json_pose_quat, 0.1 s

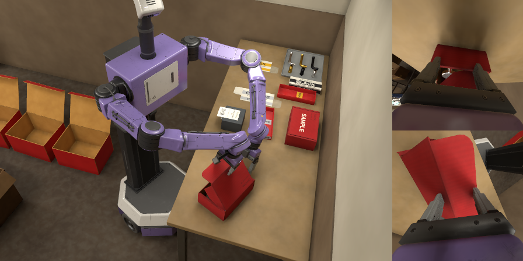R 525 -23 194, -25 0 -97, -97 0 25, 70. L 546 95 83, 1 -42 -91, 100 1 1, 79. Base. Camera 1051 -803 1440, -45 50 -74, 73 68 2
{"right": {"position": [0.525, -0.023, 0.194], "rotation": [0.091, 0.702, -0.700, -0.088], "gripper": 0.070}, "left": {"position": [0.546, 0.095, 0.083], "rotation": [0.156, 0.689, 0.693, -0.147], "gripper": 0.079}, "base": [0.000, 0.000, 0.000]}

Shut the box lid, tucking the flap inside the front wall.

{"right": {"position": [0.527, -0.023, 0.192], "rotation": [0.092, 0.702, -0.700, -0.091], "gripper": 0.071}, "left": {"position": [0.545, 0.096, 0.072], "rotation": [0.147, 0.689, 0.694, -0.147], "gripper": 0.080}}
